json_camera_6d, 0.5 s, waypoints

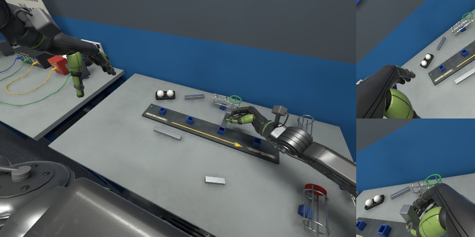R 209 -9 570, -80 5 60, 41 -68 60, 15, tips 16 29 124, 21 60 126, 4 59 125, -12 53 121, -28 55 109. L -230 -106 397, 0 66 75, -40 69 -60, 96, tips 15 12 123, 21 -106 124, 4 -106 125, -13 -107 122, -28 -104 102. Base. Camera 1388, 0 -66 -75
{"right": {"position": [0.209, -0.009, 0.570], "rotation": [-0.438, -0.730, -0.525, 0.413, -0.682, 0.604], "gripper": 0.015, "thumb": [0.016, 0.029, 0.124], "index": [0.021, 0.060, 0.126], "middle": [0.004, 0.059, 0.125], "ring": [-0.012, 0.053, 0.121], "little": [-0.028, 0.055, 0.109]}, "left": {"position": [-0.230, -0.106, 0.397], "rotation": [0.914, 0.303, -0.268, -0.405, 0.686, -0.604], "gripper": 0.096, "thumb": [0.015, 0.012, 0.123], "index": [0.021, -0.106, 0.124], "middle": [0.004, -0.106, 0.125], "ring": [-0.013, -0.107, 0.122], "little": [-0.028, -0.104, 0.102]}, "base": [0.000, 0.000, 0.000]}

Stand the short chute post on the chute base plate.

{"right": {"position": [0.207, -0.003, 0.568], "rotation": [-0.471, -0.701, -0.536, 0.391, -0.710, 0.585], "gripper": 0.000, "thumb": [0.016, 0.042, 0.121], "index": [0.021, 0.053, 0.123], "middle": [0.005, 0.053, 0.123], "ring": [-0.013, 0.052, 0.122], "little": [-0.028, 0.055, 0.109]}, "left": {"position": [-0.231, -0.106, 0.397], "rotation": [0.914, 0.304, -0.267, -0.405, 0.687, -0.603], "gripper": 0.096, "thumb": [0.015, 0.012, 0.123], "index": [0.021, -0.106, 0.124], "middle": [0.004, -0.106, 0.125], "ring": [-0.013, -0.107, 0.122], "little": [-0.028, -0.104, 0.102]}, "base": [0.000, 0.000, 0.001]}
